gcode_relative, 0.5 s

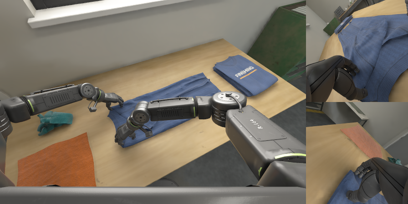R 332 123 824, 0 -1 -100, -41 91 -1, 41, tips 13 12 104, 18 66 105, 3 66 105, -10 67 102, -23 69 91. L 520 210 822, 0 0 -100, -41 91 0, 42, tips 13 -12 105, 18 -67 105, 3 -67 105, -11 -67 102, -23 -69 92. Base. Head 0 54. Camera 127 2 1429, 58 0 -82, 0 -100 0

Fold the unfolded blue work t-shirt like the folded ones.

T1 G91 G1 X0.1 Y-0.2 Z-2.3 A0.0 B0.0 C0.0 S41.9
T2 G91 G1 X0.3 Y-0.6 Z-4.4 A0.0 B0.0 C0.0 S42.0
